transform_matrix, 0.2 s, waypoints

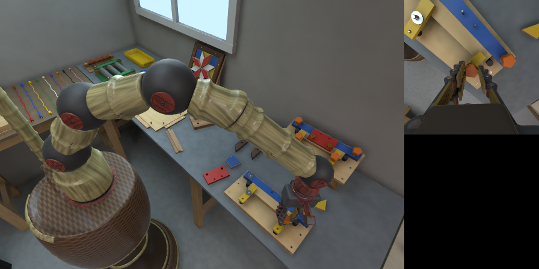R 429 -591 88, 1 0 -100, 67 -74 1, 29. Base. Camera 3 -594 820, 51 48 -71, 68 -74 -1
matrix: 0.744 0.668 0.008 0.429 0.668 -0.744 -0.004 -0.591 0.004 0.008 -1.000 0.088; gripper: 0.029
base: 0.000 0.000 0.000

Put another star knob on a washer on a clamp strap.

matrix: 0.971 0.241 0.005 0.427 0.241 -0.971 -0.006 -0.591 0.003 0.007 -1.000 0.088; gripper: 0.019
